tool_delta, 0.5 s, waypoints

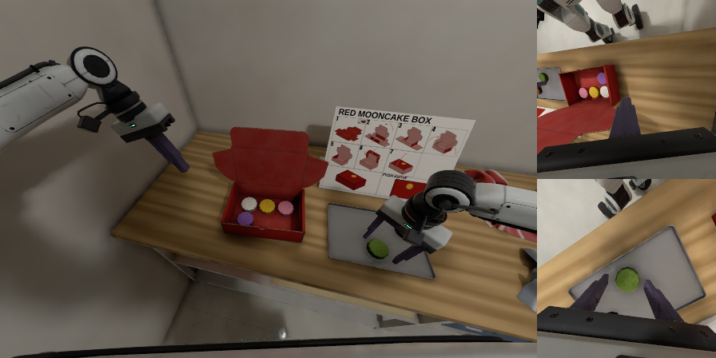R 330 518 203, 0 100 0, -61 0 79, 80. L -242 355 366, 34 94 -4, -93 34 12, 0. Base. Head -2 48. Camera 1356, 0 74 67, 100 0 0

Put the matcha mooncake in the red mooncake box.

R500500513500500500471 L500500500500500500501 B500500500
